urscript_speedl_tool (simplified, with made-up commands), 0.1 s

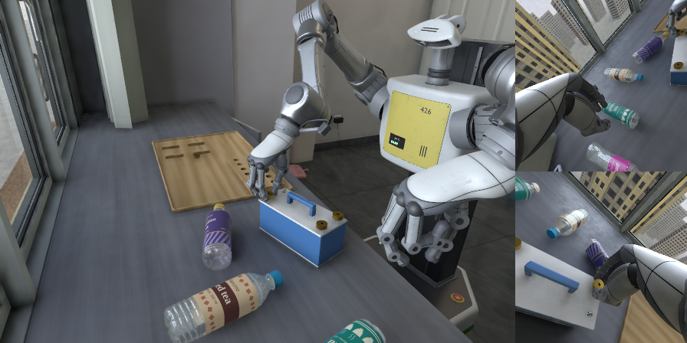R 28 412 741, 1 100 0, -83 1 -55, 15, tips 16 35 134, 26 66 135, 7 66 135, -11 46 60. L 207 289 361, 0 100 0, 100 0 -3, 24, tips 15 -31 134, 26 -70 135, 7 -71 136, -11 -43 71. Base. Camera 521, 0 43 90, 100 0 0

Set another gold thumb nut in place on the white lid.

right: speedl(in_tool([0.001, 0.001, 0.008, 0.01, -0.05, 1.97]), a=5)
right: rq_move(254)
right: set_thumb([-0.009, -0.005, -0.002])
right: set_index([0.000, 0.000, 0.000])
right: set_middle([0.000, 0.000, 0.000])
right: set_ring([0.000, 0.000, 0.000])
left: speedl(in_tool([-0.003, 0.005, 0.000, 0.00, 0.00, 0.00]), a=5)
left: rq_move(197)
left: set_thumb([0.000, 0.000, 0.000])
left: set_index([0.000, 0.000, 0.000])
left: set_middle([0.000, 0.000, 0.000])
left: set_ring([0.000, 0.000, 0.000])
set_base([0.000, 0.000, 0.00])
